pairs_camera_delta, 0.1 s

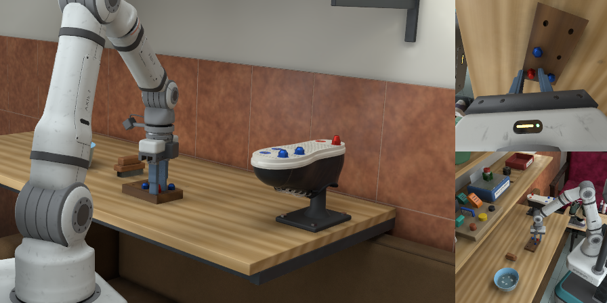R -165 85 1681, -4 98 21, 41 -17 90, 29. Base. Camera 478, 4 -98 -21

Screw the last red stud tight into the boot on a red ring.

position x=+0 y=+0 z=+0 grip=-29 | base forward=+0 left=+0 turn_left=+0.0
